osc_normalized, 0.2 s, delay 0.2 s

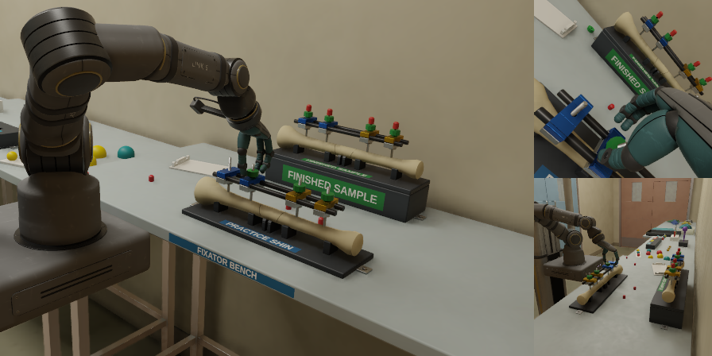R 385 -152 118, 0 0 -100, 100 1 0, 36, tips 14 14 105, 20 62 105, 6 62 105. Base. Camera -392 -775 423, 76 57 -31, 62 -78 7

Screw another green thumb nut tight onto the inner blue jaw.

[0.001, -0.037, 0.000, -0.002, -0.003, 0.111, 0.27, -0.008, 0.015, -0.006, 0.000, -0.007, 0.000, 0.000, -0.014, -0.007, 0.000, 0.000, 0.000]
